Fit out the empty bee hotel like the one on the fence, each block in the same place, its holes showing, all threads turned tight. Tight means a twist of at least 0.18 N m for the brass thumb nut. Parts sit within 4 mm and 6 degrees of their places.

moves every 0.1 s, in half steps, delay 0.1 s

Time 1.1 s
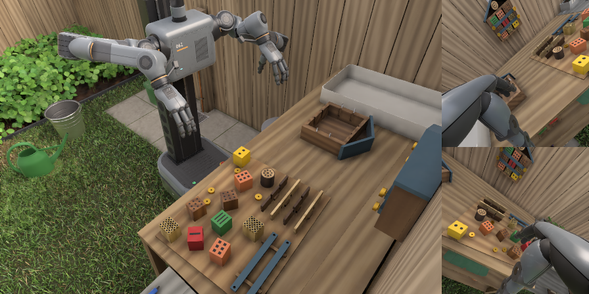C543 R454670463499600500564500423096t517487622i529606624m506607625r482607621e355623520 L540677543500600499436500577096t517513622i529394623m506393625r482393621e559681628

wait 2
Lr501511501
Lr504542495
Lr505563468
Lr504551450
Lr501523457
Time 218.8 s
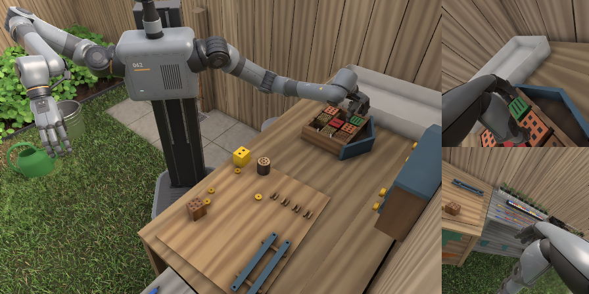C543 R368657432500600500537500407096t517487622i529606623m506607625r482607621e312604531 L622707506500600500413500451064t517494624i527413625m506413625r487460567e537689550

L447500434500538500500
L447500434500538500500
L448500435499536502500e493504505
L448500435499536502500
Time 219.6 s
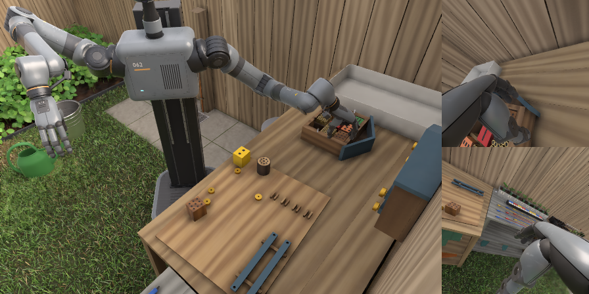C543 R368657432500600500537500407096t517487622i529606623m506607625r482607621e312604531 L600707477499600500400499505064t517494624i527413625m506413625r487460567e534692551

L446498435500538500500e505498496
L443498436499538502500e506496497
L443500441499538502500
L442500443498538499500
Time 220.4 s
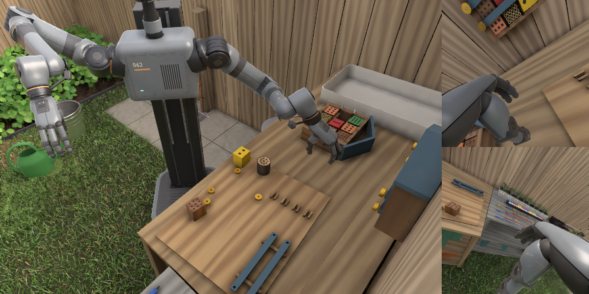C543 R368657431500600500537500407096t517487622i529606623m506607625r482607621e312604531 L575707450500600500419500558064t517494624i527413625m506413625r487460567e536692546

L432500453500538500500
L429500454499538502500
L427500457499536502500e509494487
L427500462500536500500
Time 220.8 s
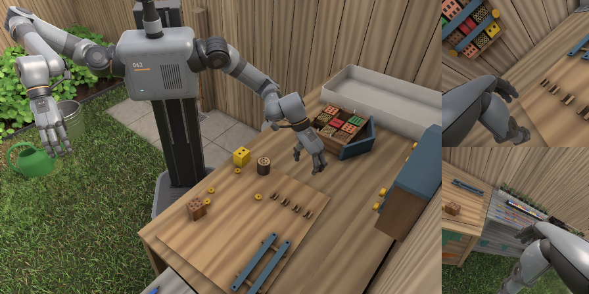C543 R368657431500600500537500407096t517487622i529606623m506607625r482607621e312604531 L559707440500600501438499579064t517494624i527413625m506413625r487460567e537691543

L426498464500538500500
L424500465499538502500
L423500466499538502500
L423500471499536502500
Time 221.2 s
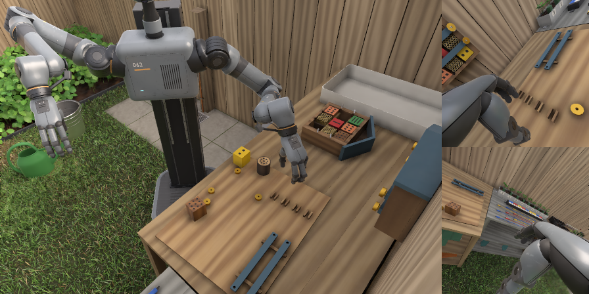C543 R368657432500600500537500407096t517487622i529606623m506607625r482607621e312604531 L545707433500600501460499592064t517494624i527413625m506413625r487460567e538691539

L423500475500536500500
L420500476500538500500
L419498478499538502500
L420500481499538502500
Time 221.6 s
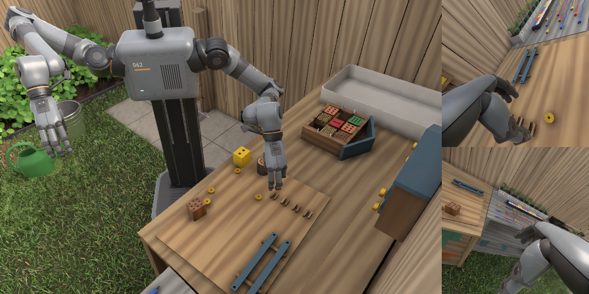C543 R368657432500600500537500407096t517487622i529606623m506607625r482607621e312604531 L526707426500600501490499600064t517494624i527413625m506413625r487460567e540690532

L419500482499538502500
L418500484500536500500
L418500484500536500500
L418500484499538502500
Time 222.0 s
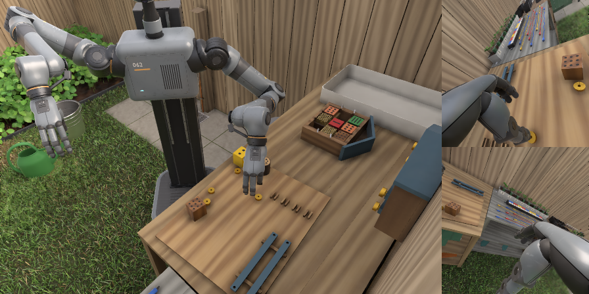C543 R368657432500600500537500407096t517487622i529606623m506607625r482607621e312604531 L508707422501600501518499598064t517494624i527413625m506413625r487460567e540690525

L420498485499538502500
L419498487500538500500
L419500487500536500500
L418500484499536502500
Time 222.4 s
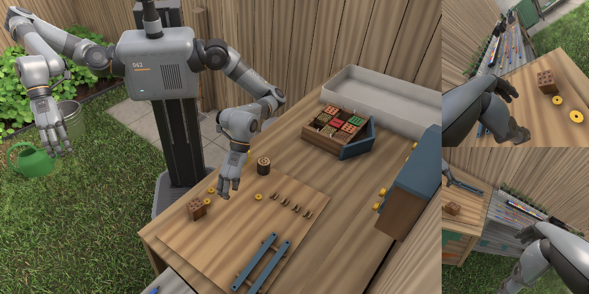C543 R368657432500600500537500407096t517487622i529606623m506607625r482607621e312604531 L490707418501600500545499589064t517494624i527413625m506413625r487460567e538689514

L418500484499538502500
L418502484499538502500
L424508485499536502500
L432518487500534500500
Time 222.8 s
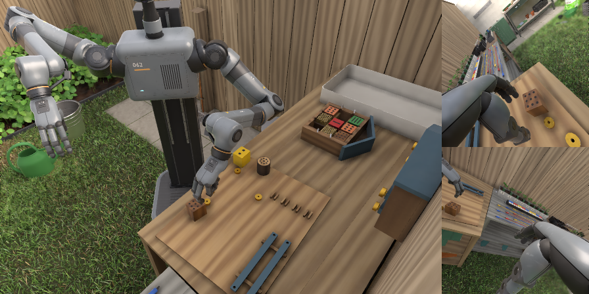C543 R368657431500600500537500407096t517487622i529606623m506607625r482607621e312604531 L472708414500600500568500573064t517494624i527413625m506413625r487460567e534689502

L448530491500528500500
L469536495499518502500
L488530498499510502500
L497514501
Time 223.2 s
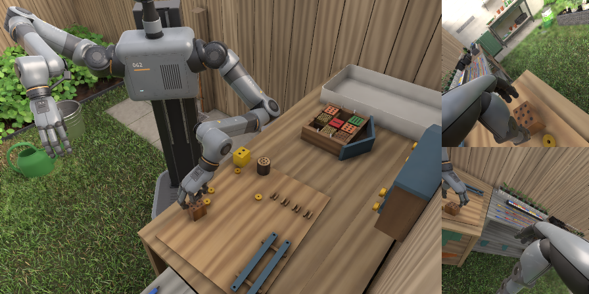C543 R368657431500600500537500407096t517487622i529606623m506607625r482607621e312604531 L464714413500600500578500562064t517494624i527413625m506413625r487460567e531690498

L500504500
L500500500
hold
L501506498
L502520496
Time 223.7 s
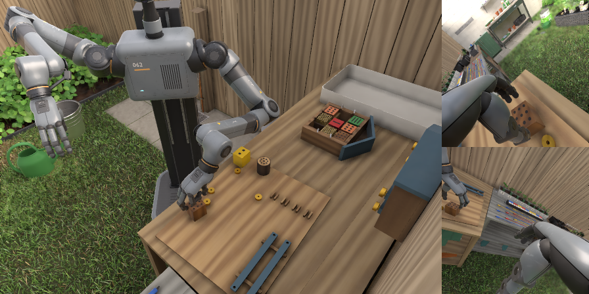C543 R368657431500600500537500407096t517487622i529606623m506607625r482607621e312604531 L464715413500600499579500561064t517494624i527413625m506413625r487460567e530690499

L501528498
L500528500
L500520500
L500510500
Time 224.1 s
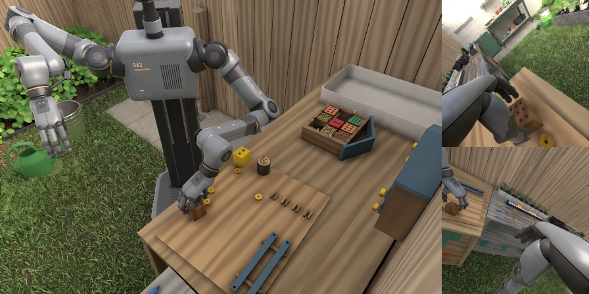C543 R368657431500600500537500407096t517487622i529606623m506607625r482607621e312604531 L464720413500600500579500561064t517494624i527413625m506413625r487460567e530691500

hold
hold
Lt500498500i500502500m500503500
Lt500496500i500504500m500505500
Lt500496500i500505500m500505500
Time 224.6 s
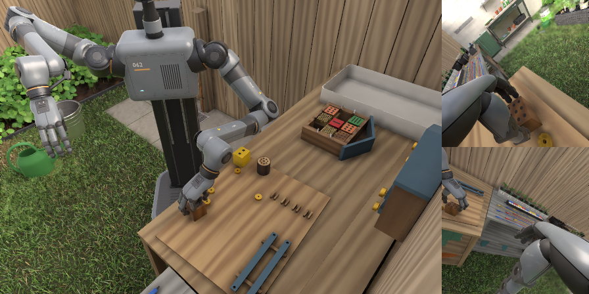C543 R368657431500600500537500407096t517487622i529606623m506607625r482607621e312604531 L464721413500600500579500561062t517493624i527414625m506414625r487460567e530692500

Lt500496500i500505500m500505500
Lt500496500i500505500m500505500
Lt500496500i500505500m500505500
Lt500501500i500505500m500502500
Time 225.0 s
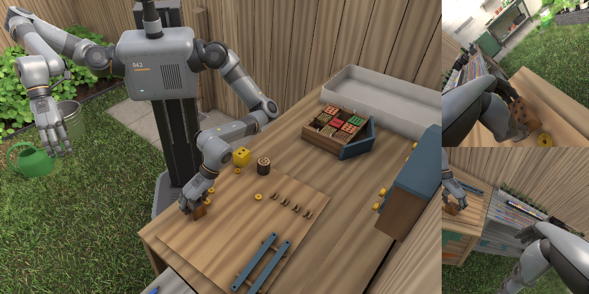C543 R368657431500600500537500407096t517487622i529606623m506607625r482607621e312604531 L464721412500600499579500561051t517489624i526421625m506421625r487460567e530692500

Lt501487498i500506499m500506498r500500499
Lt502471495i499512498m500512497r500500497
Lt503459489i499517496m500518494
Lt503461490i499518497r500500497
Lt504460489i498521496m500521494r500500497
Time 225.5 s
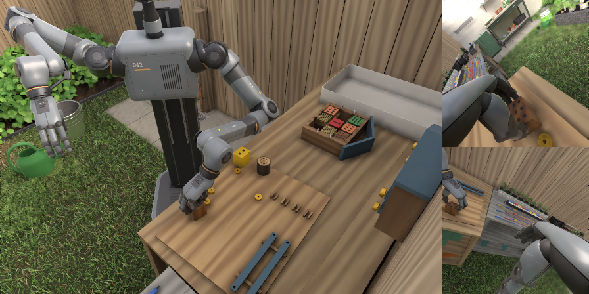C543 R368657431500600500537500407096t517487622i529606623m506607625r482607621e312604531 L464721412500600500579500561048t516486623i526422625m506422624r487460564e530692500

Lr500500497
Lt505460488r500500497
hold
L500496500m500520494r500499497
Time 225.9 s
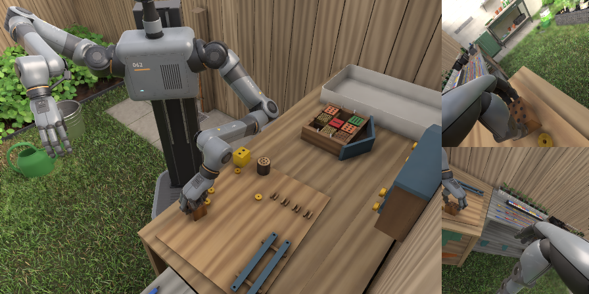C543 R368657431500600500537500407096t517487622i529606623m506607625r482607621e312604531 L464721412500600500579500561048t516486624i526423625m506422624r487460561e530692500

L500482500
L500464500
L502440501r500499498
L504422502502498501500
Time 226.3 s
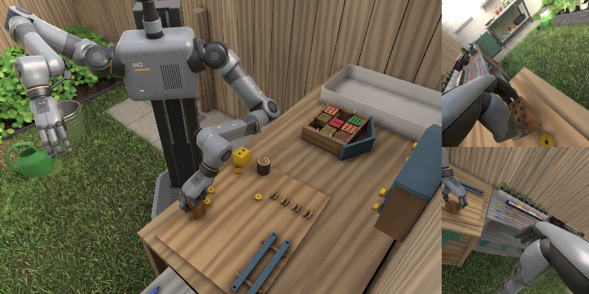C543 R368657431500600500537500407096t517487622i529606623m506607625r482607621e312604531 L464716412500600499579500562047t516486624i526422625m506422625r487459558e531690498

L512412504500490500500
L526416507500482500500
L545432513500472500500
L561456516500466500500
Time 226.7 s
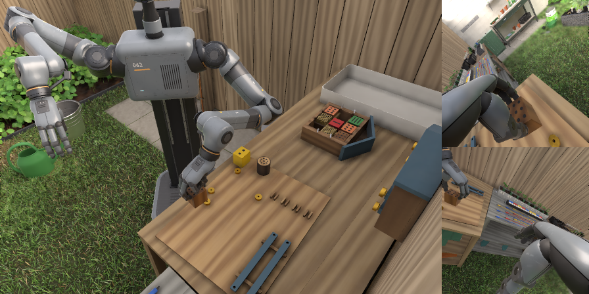C543 R368657431500600500537500407096t517487622i529606623m506607625r482607621e312604531 L468698413500600499573501569047t516486624i526422625m506422625r486458556e534685497

L571478519501464498500
L576492519501464498500
L577498520500462500500
L579500521500462500500e515508558
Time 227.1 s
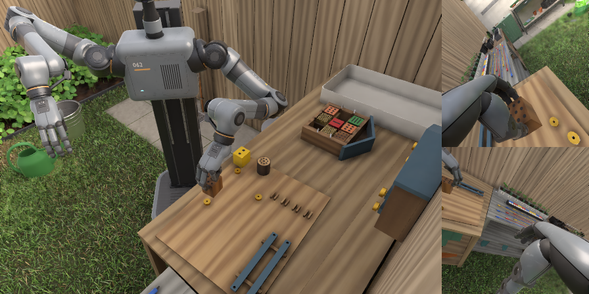C543 R368657431500600500537500407096t517487622i529606623m506607625r482607621e312604531 L482694417500600500554500584047t516486624i526422625m506422625r486458556e539684505

L577500520500464500500
L577500520500464500500
L578500519501464498500
L576500519501464498500
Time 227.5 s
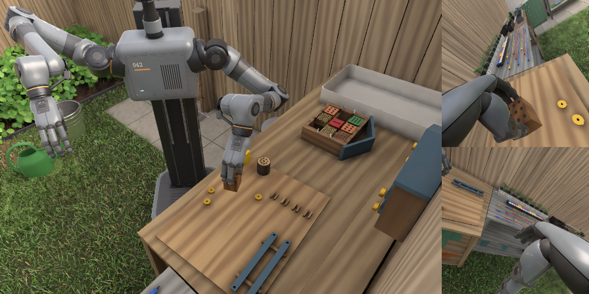C543 R368657431500600500537500407096t517487622i529606623m506607625r482607621e312604531 L501694423500600499525501597047t516486624i526422625m506422625r486458556e542686520

L576498519501462498500
L577498520500462500500
L577500522500464500500
L577500525501464498500
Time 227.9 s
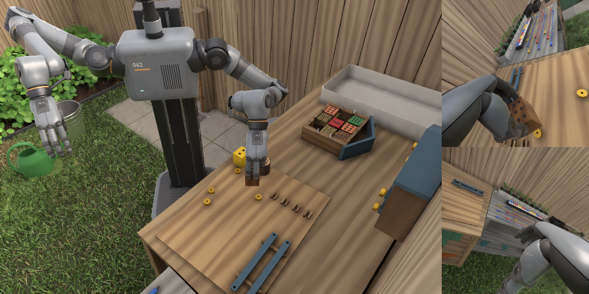C543 R368657431500600500537500407096t517487622i529606623m506607625r482607621e312604531 L518694427500600500497500600047t516486624i526422625m506422625r486458556e543687529

L577500525501464498500
L576500527501462498500
L573500529501462498500t506460488r500499500
L572498531500464500500
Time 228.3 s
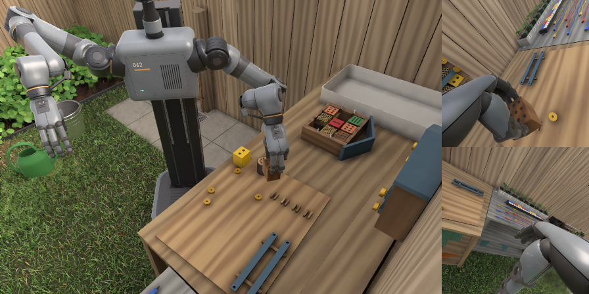C543 R368657431500600500537500407096t517487622i529606623m506607625r482607621e312604531 L535694433500600500470500595047t516486624i526422625m506422625r486458556e542687536

L572500535500464500500
L573500538501462498500
L569498541501462498500
L566498542500464500500
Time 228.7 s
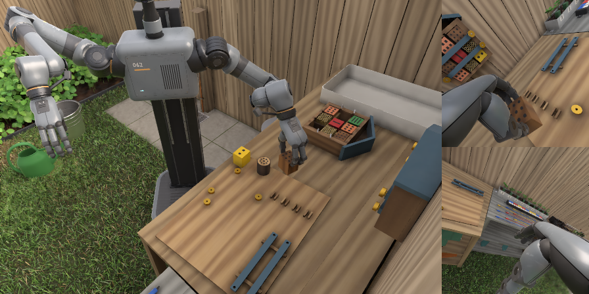C543 R368657431500600500537500407096t517487622i529606623m506607625r482607621e312604531 L549694441500600500447500585047t517486624i526422625m506422625r486457556e540688541

L565500543500464500500
L566500546501464498500
L564500550501464498500
L561498552500462500500
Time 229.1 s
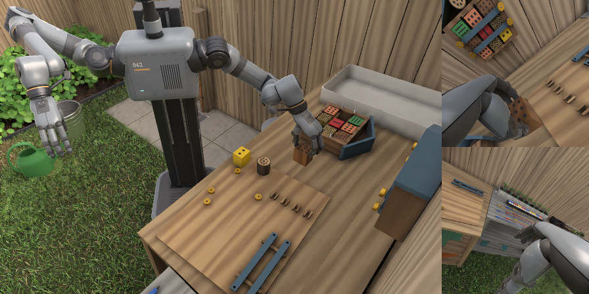C543 R368657431500600500537500407096t517487622i529606623m506607625r482607621e312604531 L565694452500600500424500565047t518486624i526422625m506422625r486457556e538690547

L560500554502462501500
L559500556503462499500
L558500557501462498500
L553500557500464500500e494498520
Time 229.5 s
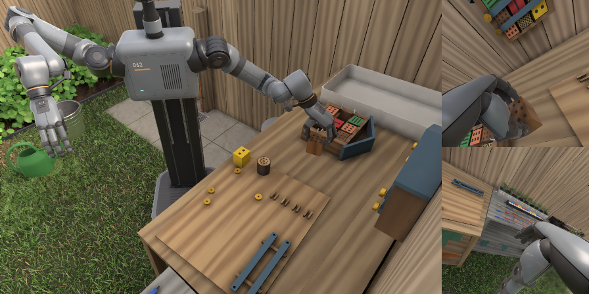C543 R368657431500600500537500407096t517487622i529606623m506607625r482607621e312604531 L578694464500600500409500541047t518486624i526422625m506422625r486457556e536691551

L552498561500464500500
L552498564501464498500
L548500564501462498500
L547500565501462498500
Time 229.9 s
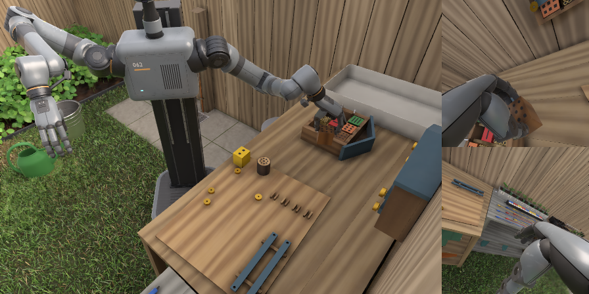C543 R368657432500600500537500407096t517487622i529606623m506607625r482607621e312604531 L589694478500600500401500515047t518486624i526422625m506422625r486457556e534691554

L546500567502464501500
L546498567502464501500
L544498566500462500500e501494512
L544500566501462498500
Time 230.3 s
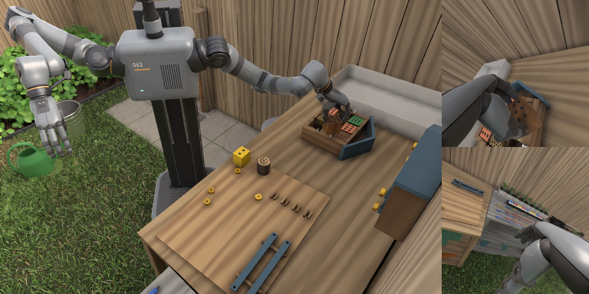C543 R368657431500600500537500407096t517487622i529606623m506607625r482607621e312604531 L599694493499600500401499487047t518486624i526422625m506422625r486457556e533690556

L544498566501464498500
L544498566500464500500
L543500568502464501500
L546500567503462499500t503460488
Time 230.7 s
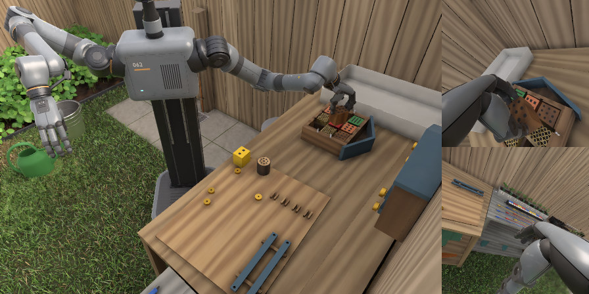C543 R368657431500600500537500407096t517487622i529606623m506607625r482607621e312604531 L608694507499600500408499460047t518486624i526422625m506422625r486457556e534689557

L546502567501462498500e512488502
L544504566500464500500e512486504
L539516559500466500500
L532530546501470498500
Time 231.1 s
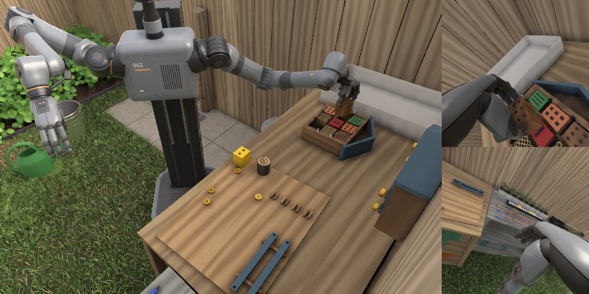C543 R368657431500600500537500407096t517487622i529606623m506607625r482607621e312604531 L618695522499600500423499436047t516486624i526422625m506422625r486457556e536687556

L521540529501478498500
L509540514501488498500
L502526505
hold
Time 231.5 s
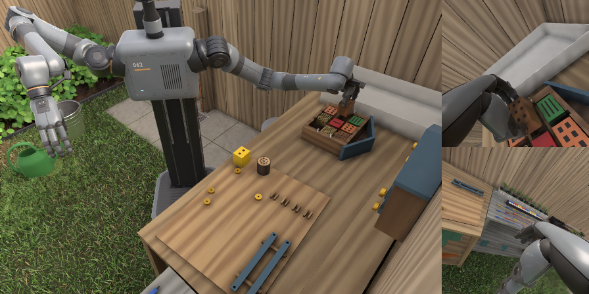C543 R368657431500600500537500407096t517487622i529606623m506607625r482607621e312604531 L621703528500600500433500426047t516486624i526422625m506422625r486457556e535689556

L500500500500500500500
L498498499
hold
L500502500
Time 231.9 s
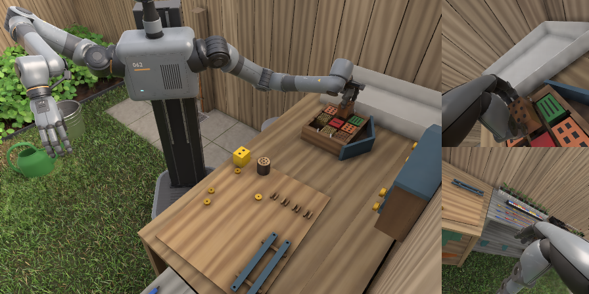C543 R368657432500600500537500407096t517487622i529606623m506607625r482607621e312604531 L621703528500600500433500426047t516486624i526422625m506422625r486457556e535689556

L501506503500498500500
L501508503498498499500
L499508502
L499508502
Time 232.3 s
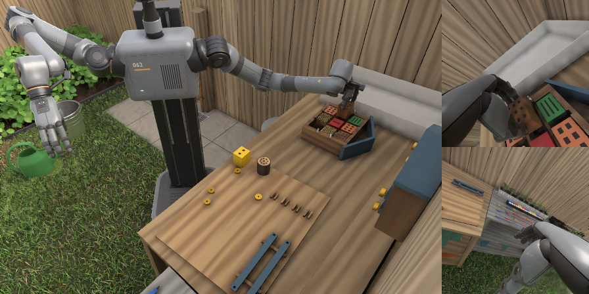C543 R368657432500600500537500407096t517487622i529606623m506607625r482607621e312604531 L622705528500600500433500425047t516486624i526422625m506422625r486457556e534690556

L500510500
L500510500
L500510500
L500510500
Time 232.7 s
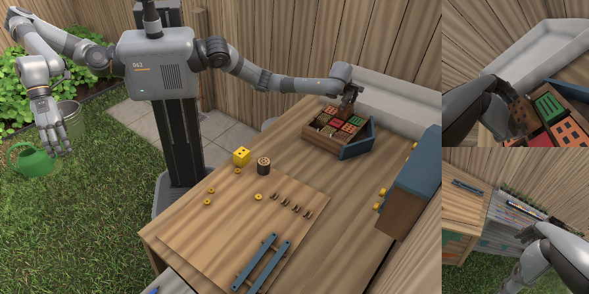C543 R368657431500600500537500407096t517487622i529606623m506607625r482607621e312604531 L622707528500600500433500426047t516486624i526422625m506422625r486457556e533690556

L498510499
L498510499
L500508500
L500508500
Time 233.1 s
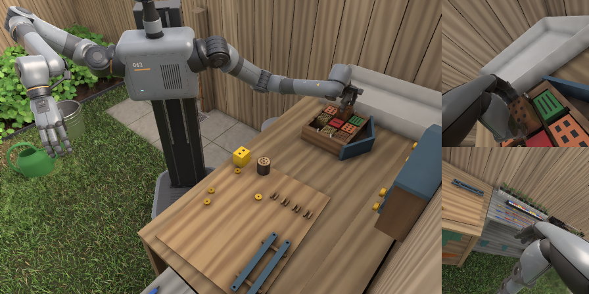C543 R368657431500600500537500407096t517487622i529606623m506607625r482607621e312604531 L621709528500600500433500426047t516486624i526422625m506422625r486457556e533691556

L500510500
L500510500
L500510500
L500510500
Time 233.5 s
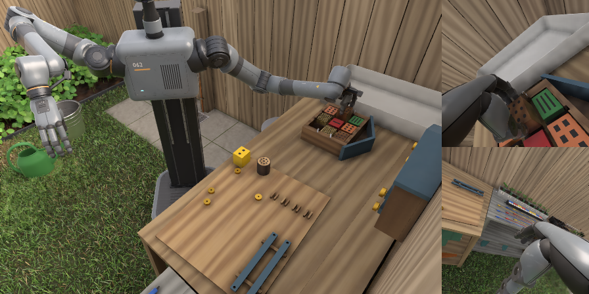C543 R368657431500600500537500407096t517487622i529606623m506607625r482607621e312604531 L622712528500600500433500426047t516486624i526422625m506422625r486457556e532692556

L499510502t505460488
L499510502e496500507
L500510500e499498506
L500510500
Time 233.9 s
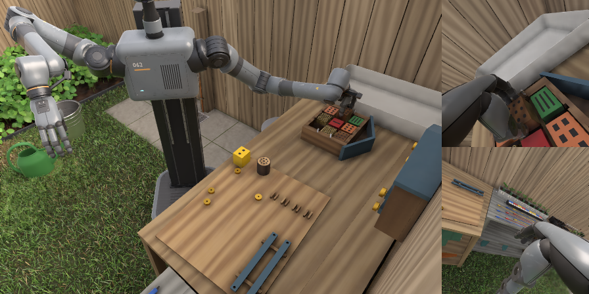C543 R368657431500600500537500407096t517487622i529606623m506607625r482607621e312604531 L621714528500600500433500426047t517486624i526422625m506422625r486457556e531692557

L500510500
hold
hold
hold
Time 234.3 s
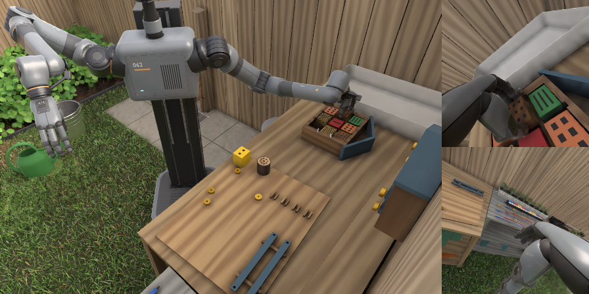C543 R368657431500600500537500407096t517487622i529606623m506607625r482607621e312604531 L622716528500600500433500426047t517486624i526422625m506422625r486457556e531692557

Lt502479497i499511499m500510498
Lt501500500i500501500m500501500
Lt500501500i500499500m500499500
Lt500501500i500498500m500498500
Lt500501500i500498500m500498500
